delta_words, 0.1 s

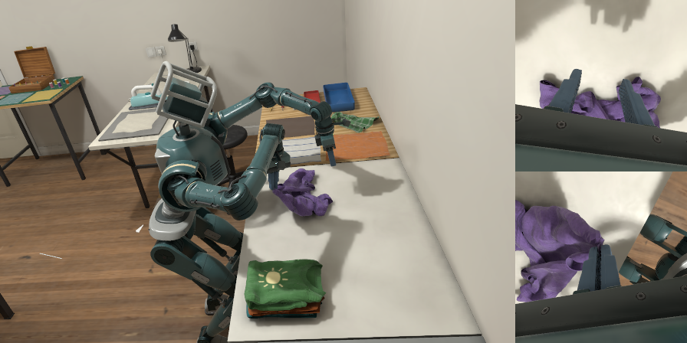R -55 786 1199, -12 99 1, -87 -10 -48, 3. L 180 810 1375, 15 99 -1, -5 0 -100, 51. Base. Camera 950, -7 51 86, 99 14 0

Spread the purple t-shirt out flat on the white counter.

R left 14 down 7 near 4 tipaway 1 ccw 9 tipleft 2 open 2 L right 0 B500500500
